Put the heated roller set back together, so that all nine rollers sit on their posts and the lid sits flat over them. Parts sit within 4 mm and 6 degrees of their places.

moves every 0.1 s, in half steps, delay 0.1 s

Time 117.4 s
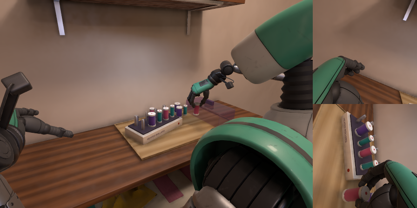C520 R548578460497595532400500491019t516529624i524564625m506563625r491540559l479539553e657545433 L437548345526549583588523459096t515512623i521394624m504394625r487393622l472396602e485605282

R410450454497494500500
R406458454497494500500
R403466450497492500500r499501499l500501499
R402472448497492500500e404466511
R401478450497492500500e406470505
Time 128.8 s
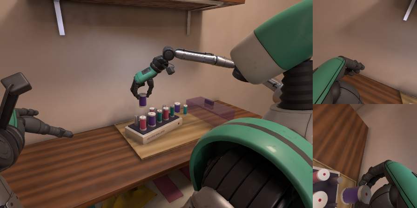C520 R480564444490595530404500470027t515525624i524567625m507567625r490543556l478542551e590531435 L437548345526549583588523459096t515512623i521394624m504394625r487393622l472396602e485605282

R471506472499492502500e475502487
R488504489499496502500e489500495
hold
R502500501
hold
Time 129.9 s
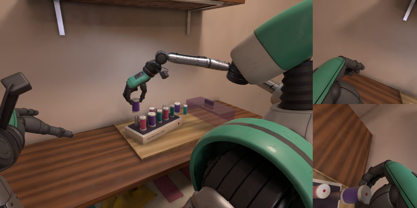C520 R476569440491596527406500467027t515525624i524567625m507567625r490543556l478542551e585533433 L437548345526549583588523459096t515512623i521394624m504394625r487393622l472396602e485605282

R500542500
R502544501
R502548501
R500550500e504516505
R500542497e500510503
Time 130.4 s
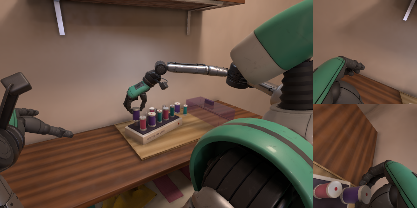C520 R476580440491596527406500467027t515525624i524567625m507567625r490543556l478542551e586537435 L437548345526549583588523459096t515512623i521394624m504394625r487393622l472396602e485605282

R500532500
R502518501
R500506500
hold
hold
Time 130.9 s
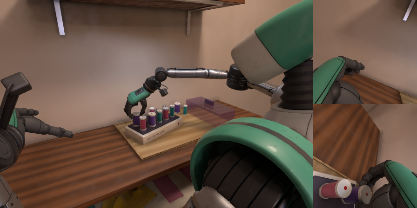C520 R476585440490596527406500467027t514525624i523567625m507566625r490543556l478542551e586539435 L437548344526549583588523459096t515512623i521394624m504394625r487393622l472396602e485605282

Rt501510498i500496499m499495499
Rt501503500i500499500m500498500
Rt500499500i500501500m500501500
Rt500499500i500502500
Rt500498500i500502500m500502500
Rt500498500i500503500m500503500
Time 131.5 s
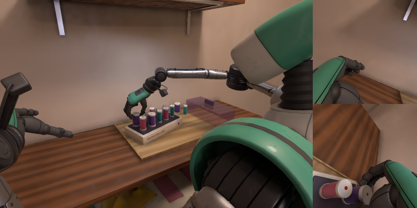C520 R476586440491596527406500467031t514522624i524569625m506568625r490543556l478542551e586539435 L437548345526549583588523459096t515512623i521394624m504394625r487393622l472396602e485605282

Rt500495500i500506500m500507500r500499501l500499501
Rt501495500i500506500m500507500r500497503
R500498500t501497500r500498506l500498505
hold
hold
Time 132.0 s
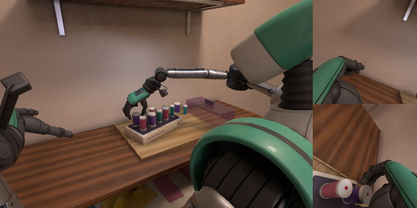C520 R476586440491596527406500467042t515518624i524575625m507576625r491540560l478540554e586539435 L437548345526549583588523459096t515512623i521394624m504394625r487393622l472396602e485605282

Rr500500502l501499503
Rr500500502l501499503
R500498500
R500496500r500500502l500500502
R501484498r500500502
R503468502
R512452514500502500500
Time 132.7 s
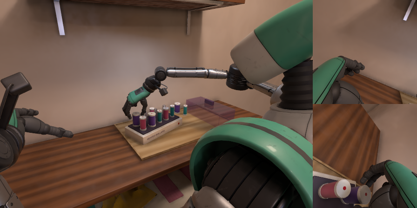C520 R476584440491596527406500467042t515518624i524575625m507576625r491540565l479539559e586539435 L437548345526549583588523459096t515512623i521394624m504394625r487393622l472396602e485605282

R527450531
R548462558502504501500e545484517
R566482580503506502500
R575496592504508501500
R577502593503508500500
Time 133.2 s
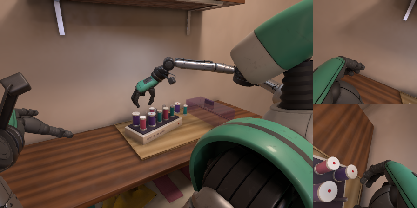C520 R487575453490595529405500470042t515518624i524575625m507576625r490540566l479539559e594535438 L437548345526549583588523459096t515512623i521394624m504394625r487393622l472396602e485605282

R575502592503508500500e561510518
R575504592503508500500e558508514
R573504590504506501500e556508510
R575508592504506501500
R575510592504508501500
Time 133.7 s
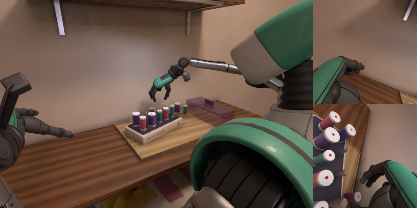C520 R506576476492594532403500476042t515518624i524575625m507576625r490540566l479539559e610538442 L437548345526549583588523459096t515512623i521394624m504394625r487393622l472396602e485605282

R575516592503508500500
R573518590502506501500e537516504
R570524588502506501500e530516502
R564532579504506501500e525518503
R555536565504506501500e520520502
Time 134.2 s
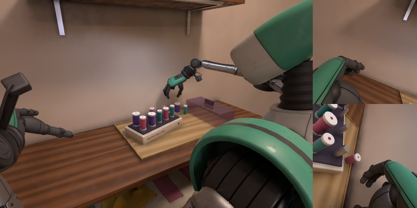C520 R526582500493593535402500482042t515518624i524575625m507576625r490540566l479539559e621544444 L437548345526549583588523459096t515512623i521394624m504394625r487393622l472396602e485605282

R536536542e512516501
R518528523
R504516508
R502508501
hold
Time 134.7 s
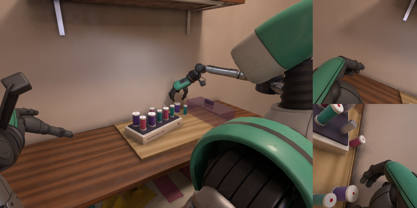C520 R532588507494593536401500484042t515518624i524575625m507576625r490540566l479539559e623547444 L437548345526549583588523459096t515512623i521394624m504394625r487393622l472396602e485605282

hold
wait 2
R498510499
R498522499
R498534499
R500536500
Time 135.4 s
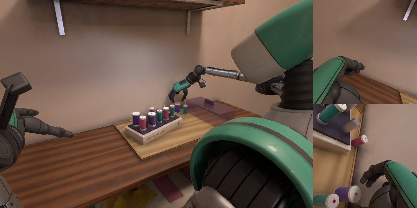C520 R531591506494593536401500484042t515518624i524575625m507576625r490540566l479539559e623547444 L437548345526549583588523459096t515512623i521394624m504394625r487393622l472396602e485605282

R500532500
R500524500
R498512499
hold
hold
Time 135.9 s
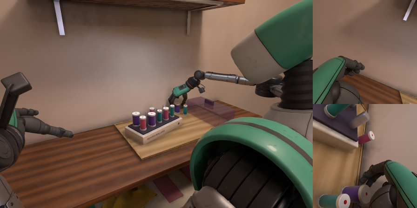C520 R531597506494593536401500484042t515518624i524575626m507576625r490540566l479539559e623550444 L437548345526549583588523459096t515512623i521394624m504394625r487393622l472396602e485605282

hold
Rt500505500i500495500m500495500
hold
Rt500505500i500495500m500495500
Rt500504500i500495500m500495500
Rt500504500m500496500
Rt500504500
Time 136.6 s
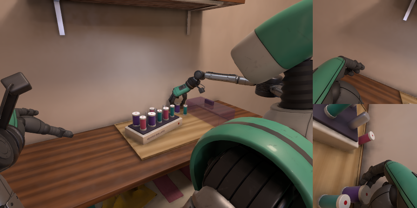C520 R531597506494593536401500484030t515523624i524569626m507569626r490540566l479539559e623550444 L437548345526549583588523459096t515512623i521394624m504394625r487393622l472396602e485605282

Rt500504499i500498499m500498499
Rt501509498i499495499m500496498r500500498l501501498
Rt501514496i499493498m499494497r500500497
Rt501513497l501501497
R500492500t501514497i499492498m500493498r500500497
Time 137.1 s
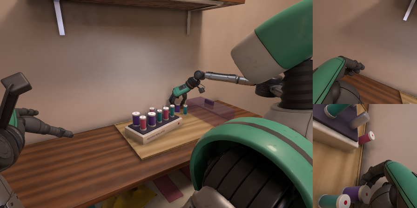C520 R531597506494593536401500484027t515525624i524568625m506568625r491540563l479540557e623550444 L437548345526549583588523459096t515512623i521394624m504394625r487393622l472396602e485605282

R500478500t501513497r500500497l500500498
R500452497l500500498
R497428493r499500497l500500498
R491410481e497460498
R480404466498498499500r500501497l500501498e492454494
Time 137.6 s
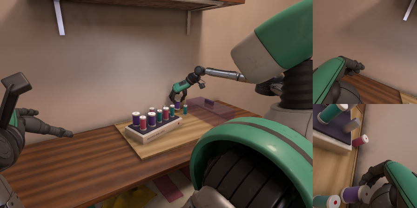C520 R531587506494593536401500484027t515525624i524567625m507568625r490540560l479540554e623546444 L437548345526549583588523459096t515512623i521394624m504394625r487393622l472396602e485605282

R470406449498496499500
R460418435496494499500
R452436422496494499500r499501499l500501498
R445452415496494499500
R445468415497492500500e479478495
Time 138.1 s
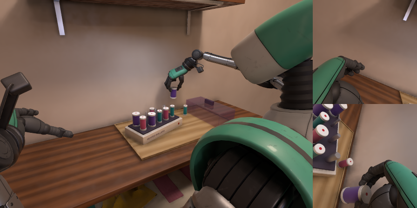C520 R522568493493594534402500480027t515525624i524567625m507568625r490541557l479541552e620538443 L437548345526549583588523459096t515512623i521394624m504394625r487393622l472396602e485605282

R449484420496492502500r500501499e478482497
R460494435496494502500
R472504456
R486506475498498499500
hold
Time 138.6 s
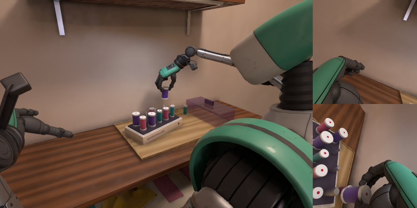C520 R510564475491594531403498475027t515525624i524567625m507568625r490542556l478542551e615535442 L437548345526549583588523459096t515512623i521394624m504394625r487393622l472396602e485605282

hold
hold
hold
R500512500498500499500
R498526499496500495500
R498536499
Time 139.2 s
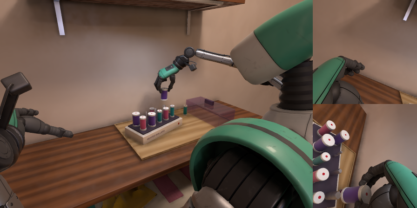C520 R510565474491595530403499475027t515525624i524567625m507568625r490542556l478542551e614535442 L437548345526549583588523459096t515512623i521394624m504394625r487393622l472396602e485605282

R500538500
R500542500
R500546500
R500550500e508516503
R500548500e509510501
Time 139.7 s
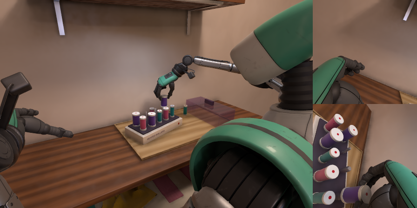C520 R510577474493595529403501475027t515525624i524567625m507568625r490542556l478542551e615540443 L437548345526549583588523459096t515512623i521394624m504394625r487393622l472396602e485605282

R501542498
R501532498
R500518500
hold
hold
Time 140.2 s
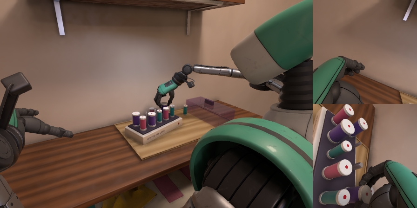C520 R510585474493595529403501475026t515525624i524567625m507568625r490542556l478542551e615542443 L437548345526549583588523459096t515512623i521394624m504394625r487393622l472396602e485605282

Rt500510498i499495499m500496499
Rt500503500i500498500m500498500
Rt500499500i500501500m500501500
Rt500499500i500501500m500501500
Rt500498500i500502500m500502500
Rt500498500i500503500m500503500
Rt500495500i500506500m500505500r500499501l500499501
Rt500496500r500497503
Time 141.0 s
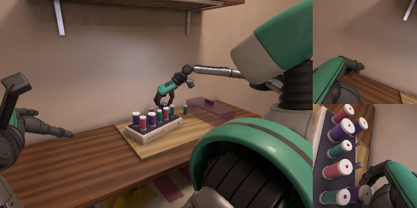C520 R510586474493595529403501475033t515522624i524570625m507571625r490542556l478542551e615542444 L437548345526549583588523459096t515512623i521394624m504394625r487393622l472396602e485605282

Rm500503500r500498506l501498505
Rl501499504
Rl501498504
Rr500500502l500500504
Rr500500502l500500504
Rr500500502
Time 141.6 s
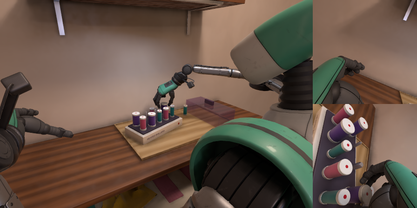C520 R510585474493595529403501475040t515519624i524575625m507574625r490540562l479539557e615542444 L437548345526549583588523459096t515512623i521394624m504394625r487393622l472396602e485605282

R500496500r500500502
R500488500r500500502
R500474500
R496456502502498501500
R490444508503494502500
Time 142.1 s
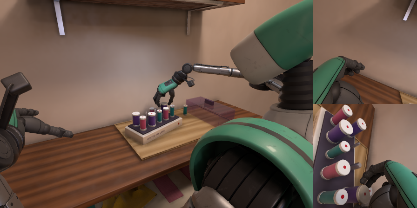C520 R510583474493595529403501475040t515519624i524575625m507574625r490540566l478539560e615541443 L437548345526549583588523459096t515512623i521394624m504394625r487393622l472396602e485605282

R472458522509486504500
R453486536515480506500
R444516541517476507500
R446532543517474507500
R456546538514478508500e448528491
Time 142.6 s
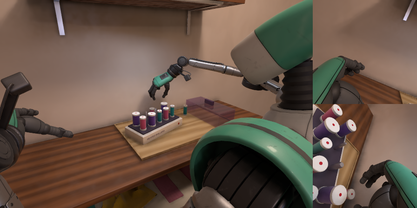C520 R501576480485592536407500462041t515519624i524575625m507574625r490540566l478539560e605542442 L437548345526549583588523459096t515512623i521394624m504394625r487393622l472396602e485605282

R466554528511484505500
R482546515507492505500
R492534504503496502500
R499514502
R500504500
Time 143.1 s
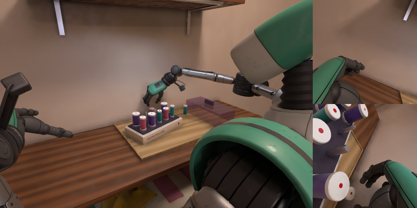C520 R494588487477589540413500451041t515519624i524575625m507574625r490540566l478539560e597548441 L437548345526549583588523459096t515512623i521394624m504394625r487393622l472396602e485605282

hold
hold
R505504496t500502500i500499500m500499500
R509510494t501507499i499496499m500497499r500500499l500500499
R508520496t500502500i500499500m500499500r500501500l501500500
R504526498t500506499i500497499m500497499r500500499l500500499
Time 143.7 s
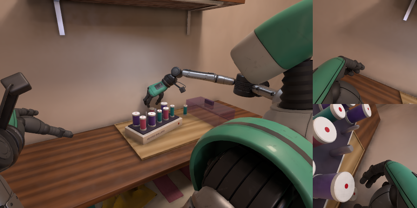C520 R494589486477588541413500451037t515521624i524574625m507573625r490540566l478539559e598549441 L437548345526549583588523459096t515512623i521394624m504394625r487393622l472396602e485605282

R500528500t500498501i500500501m500500501r500500501l500500501
R500524500
R500518500
R501514498t500499500
R500508500
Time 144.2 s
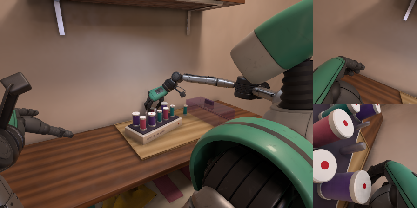C520 R495596486477588541413500451036t515521625i524572626m507573626r490540566l478539560e599552442 L437548345526549583588523459096t515512623i521394624m504394625r487393622l472396602e485605282

R500502500
hold
hold
hold
R496502502
R494504505
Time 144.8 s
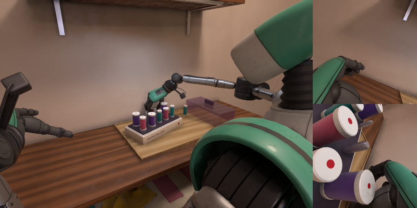C520 R494597486477588541413500451036t515521625i523572626m507573626r490540566l478539560e598553441 L437548345526549583588523459096t515512623i521394624m504394625r487393622l472396602e485605282

R493504503
R497502500
hold
hold
hold
Rt500506500i500493500m500494500
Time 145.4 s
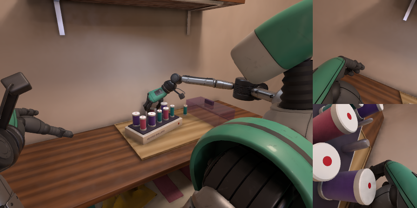C520 R494597487477588541413500451036t515521625i523572626m507573626r490540566l478539560e597553441 L437548345526549583588523459096t515512623i521394624m504394625r487393622l472396602e485605282

hold
Ri500493500m500494500
Rt500505500i500496500m500495500
Rt500502499i500497499m500498499
Rt500508498i500495498m499496498r500500498l501500498
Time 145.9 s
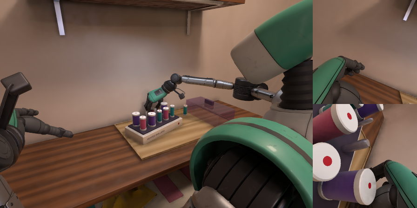C520 R494597487477588541413500451023t515527625i524565626m507566626r490540566l478539560e597553441 L437548345526549583588523459096t515512623i521394624m504394625r487393622l472396602e485605282

Rt501513496i499493497m499494497r500500497
Rt501514496i499493498l501500497
R500490500m500494498r500500497l501500497
R500476500r500500497
R501452498i499492498r500500497l500500498
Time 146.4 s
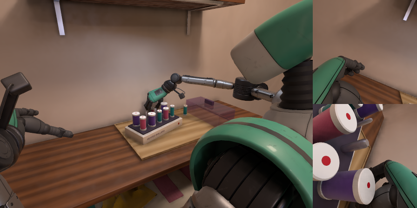C520 R494596487477588541413500451020t515529624i524564625m506565625r490540562l479539556e597553441 L437548345526549583588523459096t515512623i521394624m504394625r487393622l472396602e485605282

R502428494r500500497l500500498e503462500
R504408483498502499500e506450499
R506396470497504498500i499493498r500501497l500501498e508444499
R510400454494504498500
R514410434492506497500l500501498
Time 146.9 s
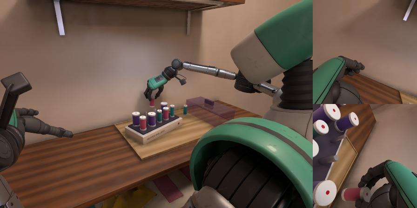C520 R494576483478589540412500453019t515529624i524563625m506564625r490540558l479540553e598544441 L437548345526549583588523459096t515512623i521394624m504394625r487393622l472396602e485605282

R518432422492506497500
R518456418492508497500r500501499l500501498
R518482429492506497500
R511498449492504497500e522486500
R507508473r499501499
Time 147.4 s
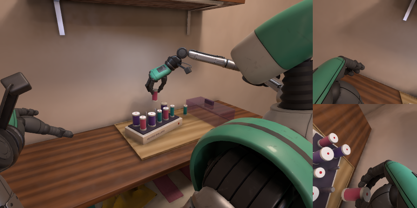C520 R499564463483592535409499458019t515529624i524563625m506564625r490541557l478542551e607535441 L437548344526549583588523459096t515512623i521394624m504394625r487393622l472396602e485605282

R502504490
hold
hold
hold
R498514499498500499500
R497526500497500498500
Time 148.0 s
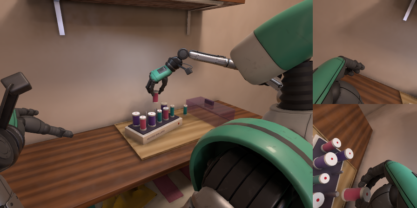C520 R499565462483592534409499458019t515529624i524563625m506564625r490542556l478542551e608535441 L437548345526549583588523459096t515512623i521394624m504394625r487393622l472396602e485605282

R497536500498500496500
R499536502
R500542500
R503546500
R503548500
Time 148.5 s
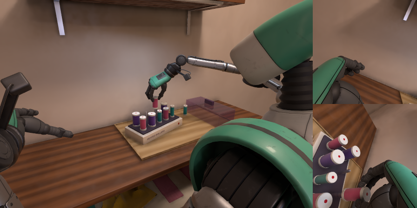C520 R498575462485593533409500458019t515529624i524563625m506564625r490542556l478542551e608539442 L437548345526549583588523459096t515512623i521394624m504394625r487393622l472396602e485605282

R502550501e505514503
R500542500
R500532500
R500518500
hold
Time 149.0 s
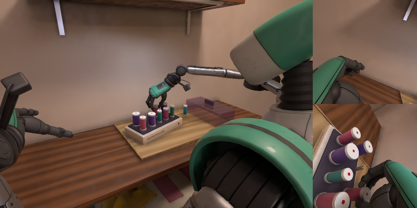C520 R499585462485593533409500458019t515529624i524563625m506564625r490542556l478542551e609542443 L437548345526549583588523459096t515512623i521394624m504394625r487393622l472396602e485605282

hold
hold
Rt500506499i499496499m500497499
Rt501500500i500500501m500499500
Rt500499500i500501500m500501500
Rt500499500i500502500m500502500
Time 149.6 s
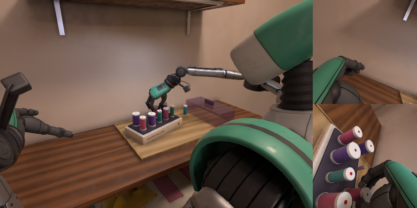C520 R498585462485593533409500458022t515527624i524564626m506565625r490542556l478542551e609542443 L437548345526549583588523459096t515512623i521394624m504394625r487393622l472396602e485605282

Rt500498500i500503500m500503500
Rt500498500i500503500m500503500
Rt500496500i500504500m500504500
Rt500497500i500505500r500498503l500499501
Rr500498506l501498505
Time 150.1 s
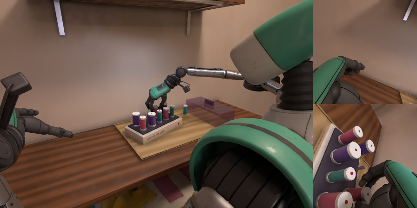C520 R498586462485593533409500458030t514524624i524569626m506570625r490542557l478541551e609542443 L437548345526549583588523459096t515512623i521394624m504394625r487393622l472396602e485605282

Rm500501500r500500505l500499504
Rm500501500r500500503l500499503
Rr500500502l500500502
Rr500500502
Rt501499500r500500502l501500502
R500490500r500500502
R500476500r500500502l500500502
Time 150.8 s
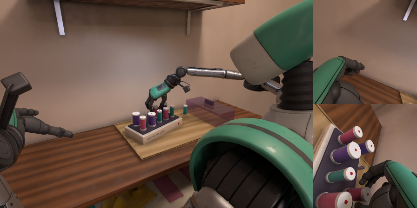C520 R498585462485593533409500458033t515523624i524571626m506571625r490541563l478540557e609542443 L437548345526549583588523459096t515512623i521394624m504394625r487393622l472396602e485605282

R505456503500504500500r500500502l500500502
R516440511500510500500
R533440526499520502500
R552458541499530502500e544472499
R565480553498538499500
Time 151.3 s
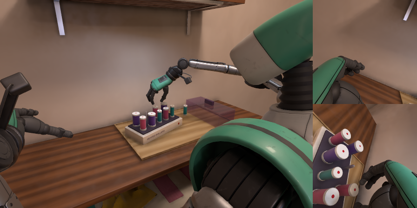C520 R503574466487593534406499467034t515522624i524572626m506571625r490541566l478540559e614537443 L437548345526549583588523459096t515512623i521394624m504394625r487393622l472396602e485605282

R569492558498540499500
R568500557500540500500
R566504559500540500500
R566508559501542498500e541492497
R568512560500542497500
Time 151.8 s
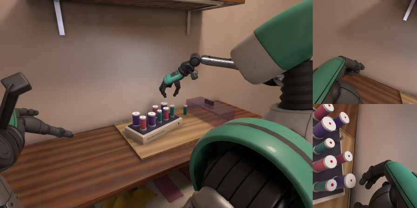C520 R519572478498593536400499498034t515522624i524571626m506571625r490541566l478540559e624536442 L437548345526549583588523459096t515512623i521394624m504394625r487393622l472396602e485605282

R568518557500540500500
R568528557500540500500
R563540554500538500500
R554552548500532500500
R539556535501524498500
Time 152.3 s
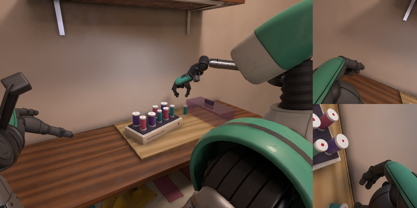C520 R538580494512594533407499536034t515522624i524571626m506571625r490541566l478540559e635539441 L437548345526549583588523459096t515512623i521394624m504394625r487393622l472396602e485605282

R521546519501514498500e507510500
R507528507
hold
hold
hold
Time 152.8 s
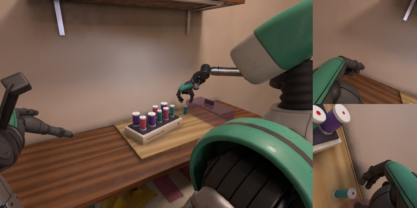C520 R542588498516593532410500544034t515522624i524571626m506571625r490541566l478540559e636540441 L437548345526549583588523459096t515512623i521394624m504394625r487393622l472396602e485605282

R498510499t500502500i500498499m500498500
R496522499i500497499m500499500
R498534499t500507499i499495499m500497499r500500498l501500499
R500536500t500499500i500501500m500500501r500499500l501499500
R502532501t500504500i500499500m500497500r500500499
